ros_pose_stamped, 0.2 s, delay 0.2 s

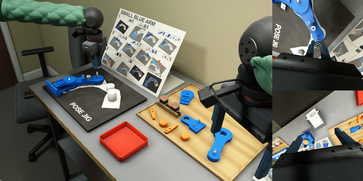R 525 -329 300, 0 0 -100, 32 95 0, 110. L 699 389 112, 0 0 -100, 95 30 0, 21. Base. Camera 161 -435 663, 56 59 -58, 73 -68 1
right_pose: {position: {x: 0.5251, y: -0.3295, z: 0.2997}, orientation: {x: 0.160, y: 0.987, z: -0.001, w: 0.000}}
right_gripper: {position: 0.1100}
left_pose: {position: {x: 0.6986, y: 0.3888, z: 0.1122}, orientation: {x: 0.590, y: 0.807, z: -0.001, w: 0.003}}
left_gripper: {position: 0.0208}
base: {forward: 0.0000, left: 0.0000, turn_left: 0.000}

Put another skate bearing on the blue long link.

right_pose: {position: {x: 0.5258, y: -0.3300, z: 0.2993}, orientation: {x: 0.160, y: 0.987, z: -0.001, w: 0.000}}
left_pose: {position: {x: 0.6990, y: 0.3948, z: 0.0964}, orientation: {x: 0.590, y: 0.807, z: 0.001, w: 0.002}}
left_gripper: {position: 0.0000}
base: {forward: 0.0000, left: 0.0001, turn_left: 0.001}
